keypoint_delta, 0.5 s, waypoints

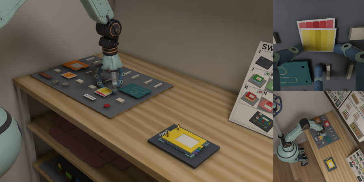R -88 554 1151, 4 100 3, -24 -2 97, 59, tips 0 -43 146, 37 20 146, -24 14 147. Base. Camera 580, 1 44 90, 100 -2 0

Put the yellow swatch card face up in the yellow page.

R500489501499499504501499495t500502500i498496500m500500500
